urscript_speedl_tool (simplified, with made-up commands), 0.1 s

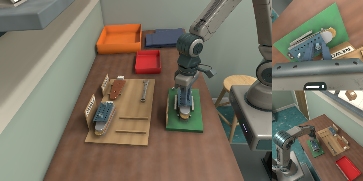R 156 533 684, 0 100 0, -58 0 -82, 21. Base. Camera 617, -4 58 82, 100 7 0

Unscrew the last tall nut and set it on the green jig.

speedl(in_tool([0.000, 0.000, 0.000, 0.01, 0.00, 2.02]), a=5)
rq_move(207)
set_base([0.000, 0.000, 0.00])
